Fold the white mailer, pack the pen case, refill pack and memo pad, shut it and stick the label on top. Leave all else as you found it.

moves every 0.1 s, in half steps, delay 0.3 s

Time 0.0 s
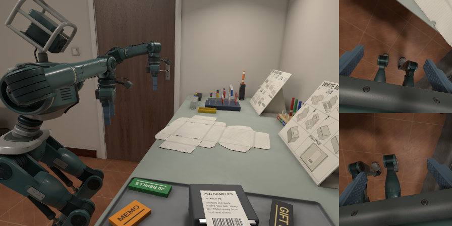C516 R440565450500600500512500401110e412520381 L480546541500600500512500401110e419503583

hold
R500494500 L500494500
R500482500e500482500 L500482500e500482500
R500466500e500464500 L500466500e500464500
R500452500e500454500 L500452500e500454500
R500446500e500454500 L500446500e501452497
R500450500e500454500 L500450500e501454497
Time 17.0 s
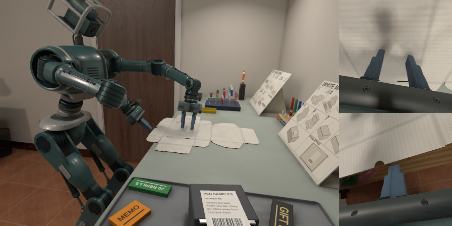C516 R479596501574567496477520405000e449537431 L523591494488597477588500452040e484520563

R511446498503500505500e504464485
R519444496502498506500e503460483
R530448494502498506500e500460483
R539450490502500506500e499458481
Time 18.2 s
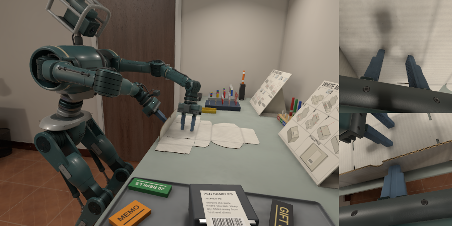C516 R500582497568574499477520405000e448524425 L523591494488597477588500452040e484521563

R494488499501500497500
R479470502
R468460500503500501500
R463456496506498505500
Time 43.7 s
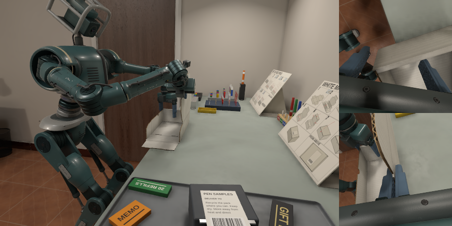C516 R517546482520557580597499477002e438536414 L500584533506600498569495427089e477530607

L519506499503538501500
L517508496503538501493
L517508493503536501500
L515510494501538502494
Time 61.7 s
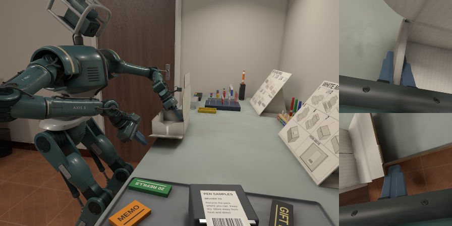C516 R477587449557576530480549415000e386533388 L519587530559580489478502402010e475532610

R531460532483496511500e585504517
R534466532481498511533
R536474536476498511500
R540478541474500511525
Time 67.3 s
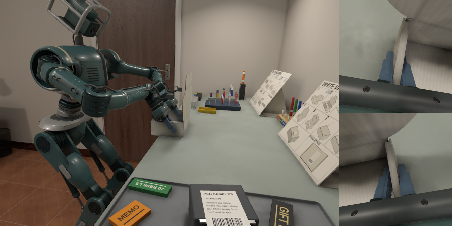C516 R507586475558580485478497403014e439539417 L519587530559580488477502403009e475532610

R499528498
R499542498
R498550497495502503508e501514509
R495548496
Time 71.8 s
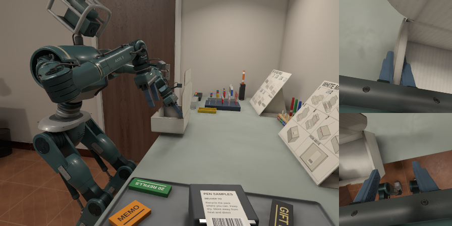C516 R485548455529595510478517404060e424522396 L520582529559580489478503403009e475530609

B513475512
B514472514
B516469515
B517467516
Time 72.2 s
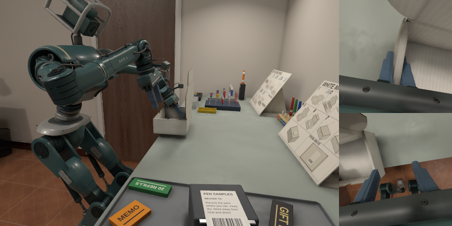C516 R490548449529595511481517403060e430522387 L522582524559580491481503402009e475530602

B518465517
B519463518
B520462519
B520462519
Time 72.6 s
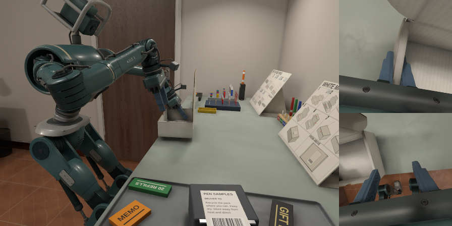C516 R497548439528595512485517403060e440522374 L525582515560580493485503401009e475530591

B520462519
B520462519
B519462519
B519464518
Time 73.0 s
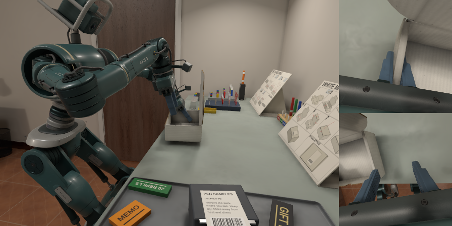C516 R506548428528595514491517402060e453522360 L530582505560580497491503400009e475530578

B518465517
B517468516
B515470515
B514472513
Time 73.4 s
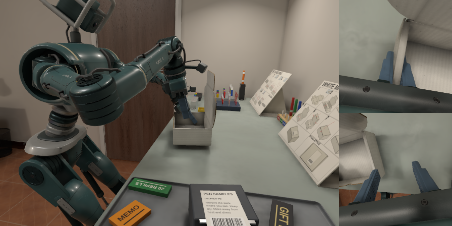C516 R516549417527595515496517402060e467522347 L535582496560580500496503400009e477530566

B512475512
B511479510
B509483508
B507487507
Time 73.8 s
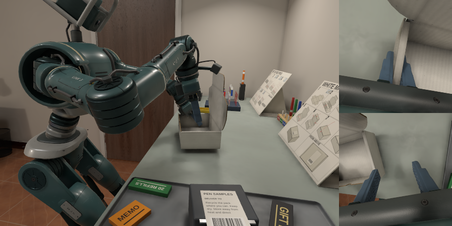C516 R523549409526595517500517401060e477522337 L540582489560580503500503400009e478530557

B505491505
B502495502
hold
hold
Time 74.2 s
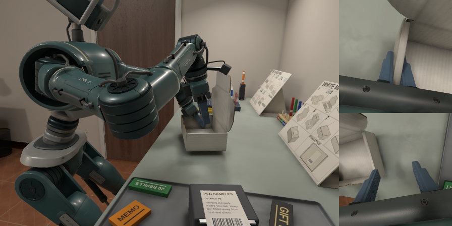C516 R527549406526595517502517402060e483522333 L542582486560580504503503400009e479530552

hold
hold
hold
R512506468497484499500 L523500470
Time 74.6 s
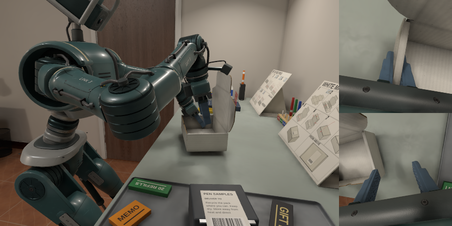C516 R527549406526595517502517402060e483522333 L542582486560580504503503400009e479530552

R526514436493470500500 L546504444
R534518419493464500500 L544510443
R532518423493462500503 L528516466
R531514425493462500500 L513524487
R530516424491462501500 L502526496499498498510
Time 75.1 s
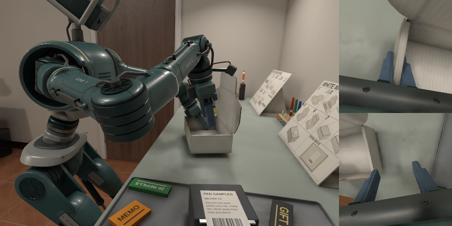C516 R531550397524596518516514402060e477523328 L548582478560580504503503400009e486532543

R532518423490462500500 L499516498500498500503
R532516423492462498500 L500504500500500500514
R532516423492462498500 L500496500
R532516423490462500500 L498488501500500500513
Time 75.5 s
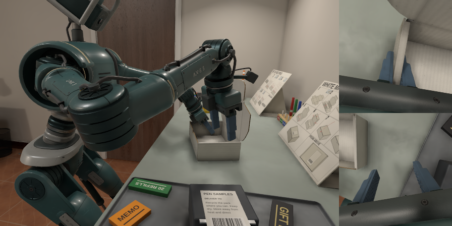C516 R538554381518597518542509410063e473524324 L550587475560580504504503400014e487534540

R530516424490464500500 L488454501e501474509
R532518423493464500500 L477418501500502500500e500456517
R532528420493466500500 L475406505499506498500e492454527
R534540419494470499500 L479416515497512499504e482462534
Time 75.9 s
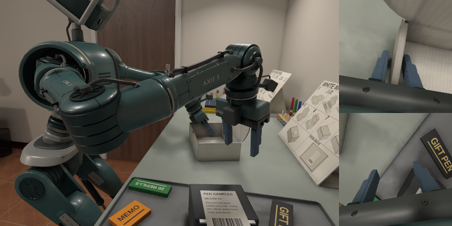C516 R545558364514598517566504425063e472524323 L550585475560580504503503400026e487532541

R536550417494474499500 L486436526496522498500e464470554
R534552419494476499500 L494450538494532495500e448476565
R521532452497486499500 L496460544494536495500
R508512483 L497458546494536495505
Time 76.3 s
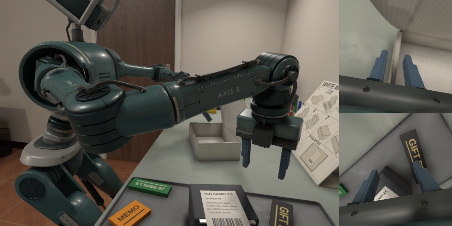C516 R551563349510598516580501440063e473524324 L545569477561580501499502400030e485525546

L497460546494536495500
L497462546494536495500
R500500500 L497462546494538495500
L497460546494538495505
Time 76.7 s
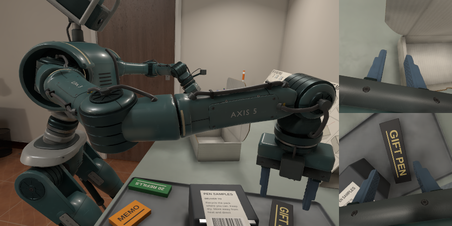C516 R556570338509598515586500449063e476526327 L544558487561576479471498404035e469520562

L499460544494536495500
L499462542494536495500
L506470530494538495500
L514480517494538495500
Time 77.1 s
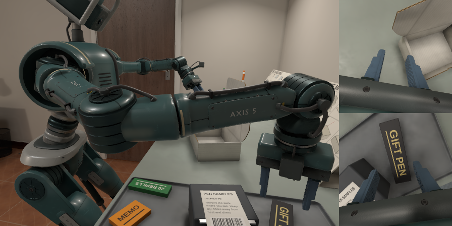C516 R556570338509598515586500449063e476525327 L543549496555573460446495416040e457518570

L521490503494538495500
L525496495494538495500
L529498492494536495500
L529498492494536495500
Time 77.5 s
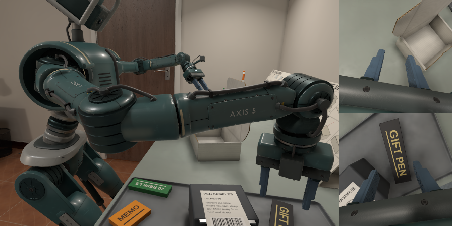C516 R556570338509598515586500449063e476526327 L545543502545568442425494434040e457519569

L527496494494536495500e551504468
L527496494493536493500
L527496494494538492500
L530498494495538493500
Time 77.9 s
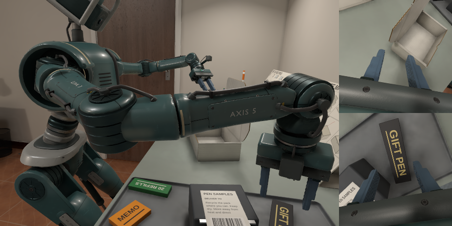C516 R556570338509598515586500449063e476526327 L551543501529564429410494457040e467522564

L530496494494536495500
L527498494494534495500
L517500496498520497500
hold
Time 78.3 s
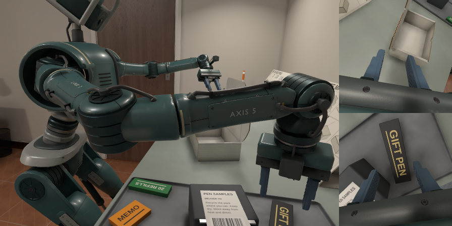C516 R556570338509598515586500449063e476526327 L557542499511559420401497484040e480523552

L499500503500500500500
hold
hold
R504538502500498500496
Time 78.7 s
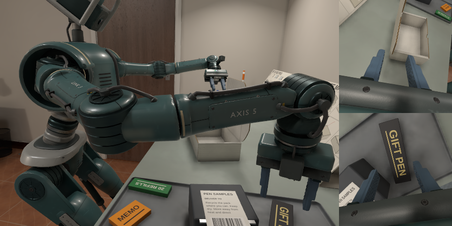C516 R556570338509598515586500449063e476526327 L560541498501557418400498497040e485522546

R508572504500496500495e503520508
R506576505
R505556504
R503544505
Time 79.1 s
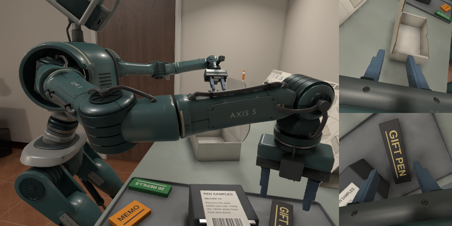C516 R556575339509598515586500450058e477528328 L560541499501557418400498497040e485522546

R505540507
R502522503
R500508500
hold
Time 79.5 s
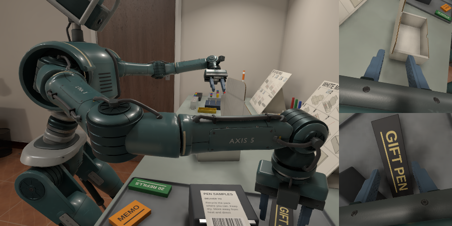C516 R557587340509598515587500450058e478532329 L560541499501557418400498497040e485522546

hold
R500500500500498500494
hold
R500498500500500500494
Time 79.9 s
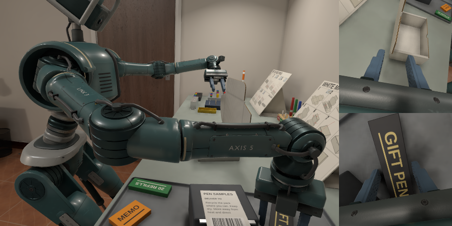C516 R558590340509598515587500450058e478532330 L560541499501557418400498497040e485522546

hold
R500500500500500500494
hold
R500500500500500500494
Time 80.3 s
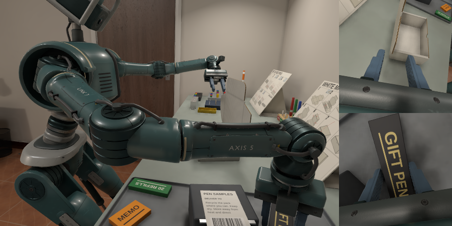C516 R558589340509598515587500451048e478532330 L560541499501557418400498497040e485522546

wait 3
R500472500
R499442503
R495418511500498500500
R492410520500496500500
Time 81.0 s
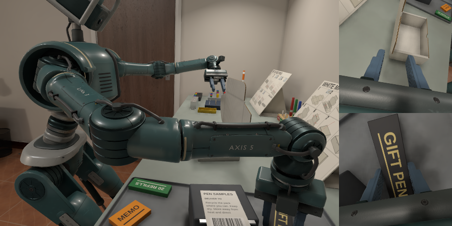C516 R558589340508598515587500451044e478531329 L560541499501557418400498497040e485522546

R489400527500496500500
R487402533500494500500e502464496
R476434557500486500500e498472494
R464472583501478502500e497492495
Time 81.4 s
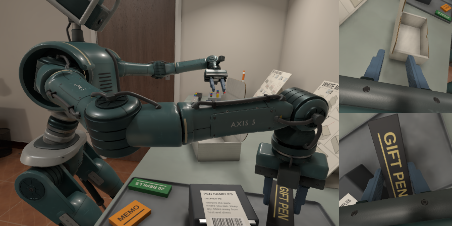C516 R557571343509598515588500452044e477525328 L560541499501557418400498497040e485522546

R459496596501476502500
R458500601501474502500
R457500604500474500500
R459500603500474500500
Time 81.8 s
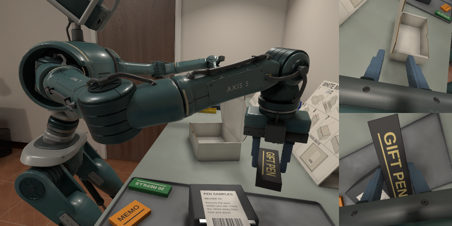C516 R551560356507599516593500463044e476523327 L560542499501557418400498497040e485522546

R459500603501474502500
R461502602501474502500
R474504607501480502500e535502537
R493506607500488500500
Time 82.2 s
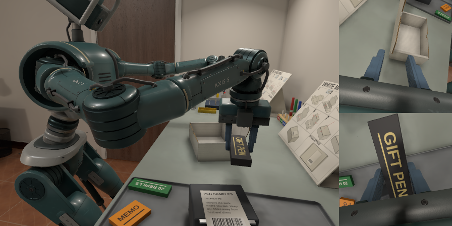C516 R541559378504599516598499481044e479525329 L560541499501557418400498497040e485522546

R504506609502492499500
R507508609502492499500
R509506608500492500500
R509506608500492500500
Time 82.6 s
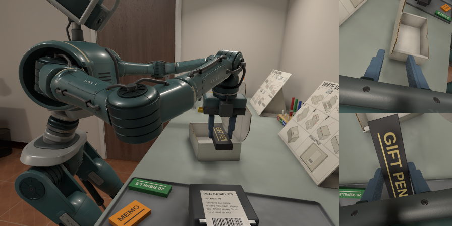C516 R537560401501599517600500494044e488526340 L560541499501557418400498497040e485522546

R507510609502492499500
R509514608502494499500e533496584
R510522607
R512528596
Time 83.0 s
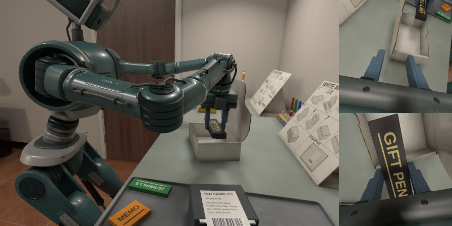C516 R538562424500599517600500500044e498527357 L560542499501557418400498497040e485522546

R508522558
hold
R502500499
hold
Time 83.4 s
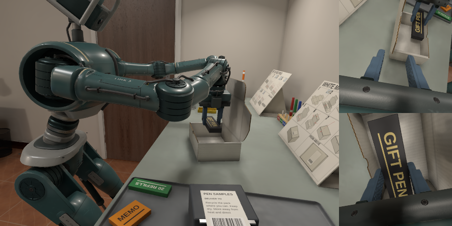C516 R540567446499598517600500502044e502527374 L560541499501557418400498497040e485522546

R500506500
R501542502
R501580502
R502590503
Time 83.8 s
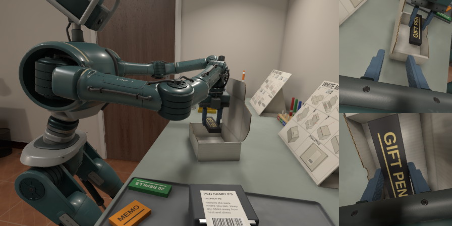C516 R540567447500598518600500502044e502527374 L560541499501557418400498497040e485522546

R502574503
R499554503
R499538498
R499518498
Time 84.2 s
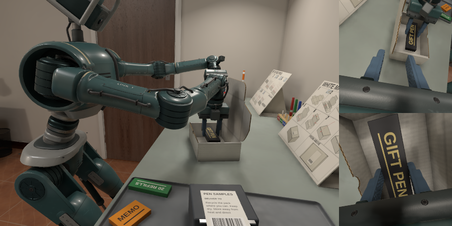C516 R541583447499598518600500502044e500536374 L560542499501557418400498497040e485522546

R500506500
hold
R500502500500500500510
hold
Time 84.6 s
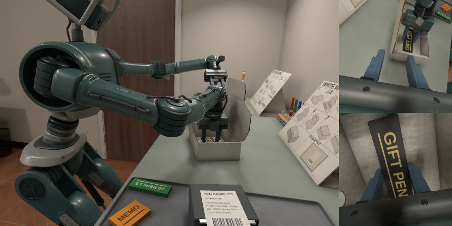C516 R541589447500598518600500502044e500538374 L560541499501557418400498497040e485522546

R500500500500500500511
hold
hold
hold
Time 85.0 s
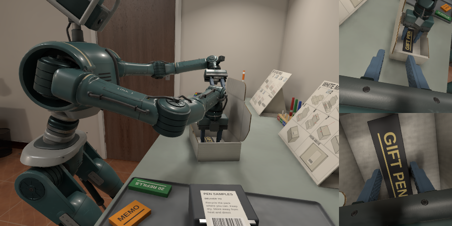C516 R541590447500598518600500502058e500538375 L560542499501557418400498497040e485522546

R500492500
R500452500e508470497
R500410500
R500392493
R495402479500498500500
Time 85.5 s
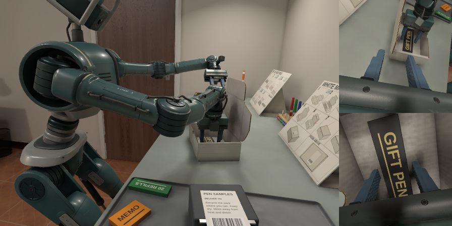C516 R541588447499598518600500502059e500536374 L560541499501557418400498497040e485522546

R492422445500494500500
R487444414498490501500
R488464394498486501500
R490478390497482499500
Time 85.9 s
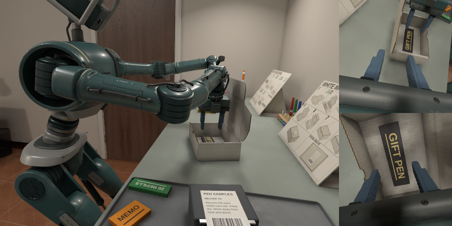C516 R540567444500598518600500503059e501527369 L560542499501557418400498497040e485522546

R493492386497476499500e466494419
R495498387498474501500e462494424
R499502385498472501500e461492429
R495502390498472501500e459496436
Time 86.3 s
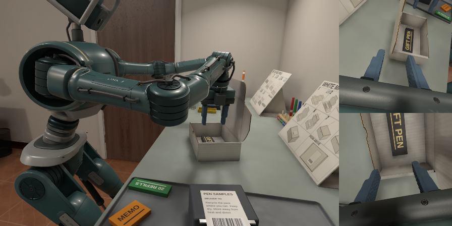C516 R538559422499599516599499515059e495525352 L560541499501557418400498497040e485522546

R482500410498468501500
R466500433498466501500
R456500457498464501500
R448500470500462500497
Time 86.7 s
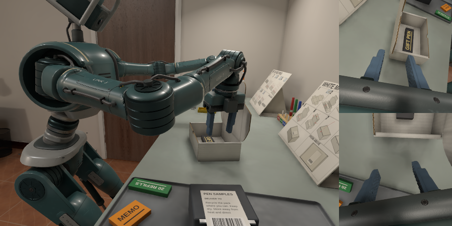C516 R537560398495599515594499535059e487524337 L560541499501557418400498497040e485522546

R444500475501460502500
R444500475499460503500
R445500477499460503500
R444500478501462502500
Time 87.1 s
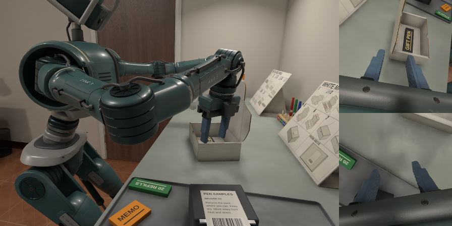C516 R527560389492599513581499559056e479525330 L560542499501557418400498497040e485522546

R443500476501462502500
R441504475501462502500
R436518471499466503500
R427534468499470503500
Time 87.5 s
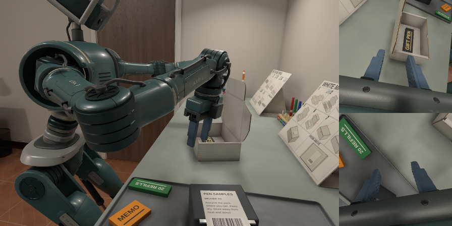C516 R515560384487599510560500580056e472524323 L560542499501557418400498497040e485522546

R417548464501476502500
R419552466501480502500
R449534479
R483512492
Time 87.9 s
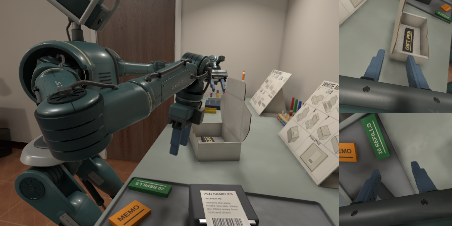C516 R501565377485599506539500592056e459525316 L560541499501557418400498497040e485522546

hold
hold
hold
hold
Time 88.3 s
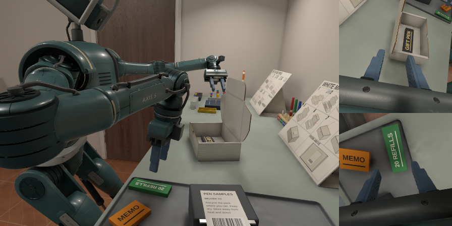C516 R492571373484599505532500595056e452524313 L560541499501557418400498497040e485522546

R502500499
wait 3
R496536501500498500494
R492570503
R491570501500500500494
R492552503
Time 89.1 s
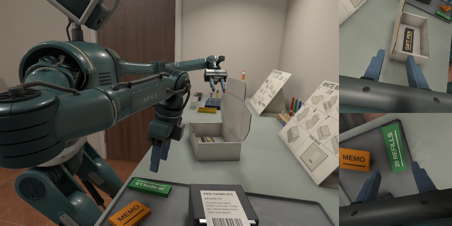C516 R492571373484599505533500595056e452524313 L560541499501557418400498497040e485522546

R492542503
R494536502
R497522499
hold
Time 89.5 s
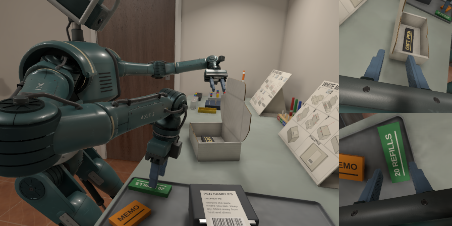C516 R490585374484598505532500595049e451527313 L560541499501557418400498497040e485522546

R500500500
hold
hold
R499500498
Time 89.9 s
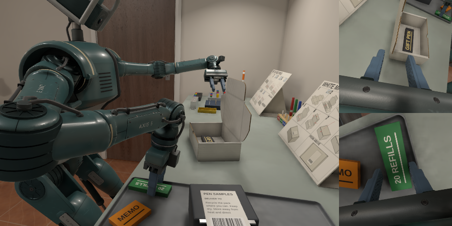C516 R489589374484599505532500595049e451528313 L560541499501557418400498497040e485522546

R498500494
R497500492
R497500492
R499504496
R499506498
R500506500
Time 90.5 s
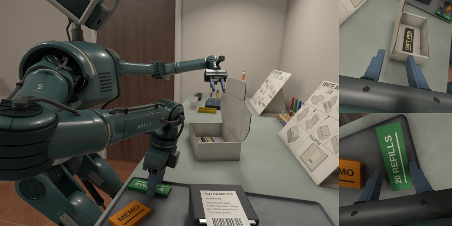C516 R489589372484599505532500595049e449527312 L560541499501557418400498497040e485522546

hold
hold
R500500500500500500494
hold
